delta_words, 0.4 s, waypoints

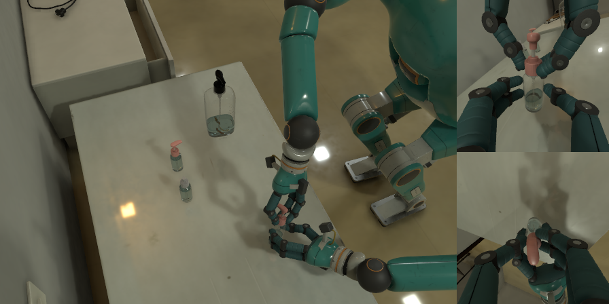R 124 911 462, -12 92 -37, 79 32 52, 12, tips 0 -16 145, 12 12 145, -12 15 146. L 124 950 442, -78 28 56, 62 38 68, 31, tips 0 25 145, 12 -24 147, -12 -21 146. Camera 1455, 0 81 58, 100 0 0

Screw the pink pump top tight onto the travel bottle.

R right 0 tipaway 2 ccw 9 tipleft 4 close 12t500519491i500490496m500480491 L left 2 tipaway 1 tipleft 1 close 4t500499500i500507500m500503500
